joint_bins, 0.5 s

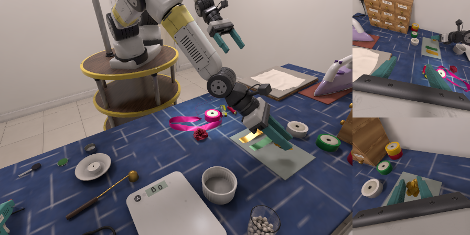R joints 47 57 16 83 143 12 2, 766 -548 65, 77 -16 -62, -20 -98 0, 32. L joints -40 30 -21 129 142 34 21, 595 -142 227, 58 -58 -57, -70 -71 0, 80. Camera 582 -1030 469, -25 78 -57, 96 25 -7

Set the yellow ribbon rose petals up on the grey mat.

128 134 129 122 125 127 129 69 128 128 128 128 128 128 128 185
